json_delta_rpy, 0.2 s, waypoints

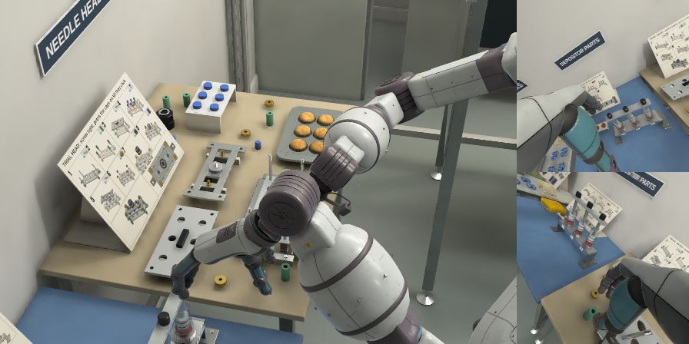R 637 21 93, 1 0 -100, 97 25 1, 42, tips 22 27 154, 34 89 155, 9 90 154. L 728 367 361, 0 0 -100, -100 0 0, 119, tips 21 14 152, 30 -130 154, 6 -130 154. Base. Camera 586 1236 1349, 7 -77 -64, -100 -7 -3

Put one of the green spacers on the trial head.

{"right": {"position": {"x": -2.6, "y": 1.9, "z": -30.1}, "rotation": {"roll": 0.1, "pitch": -0.1, "yaw": 0.0}, "grip": 0.34, "thumb": {"thumb_x": 0.1, "thumb_y": 2.0, "thumb_z": -0.5}, "index": {"index_x": 0.0, "index_y": -0.9, "index_z": 0.0}, "middle": {"middle_x": 0.0, "middle_y": 0.1, "middle_z": 0.0}}, "left": {"position": {"x": 0.0, "y": 0.1, "z": 0.2}}}
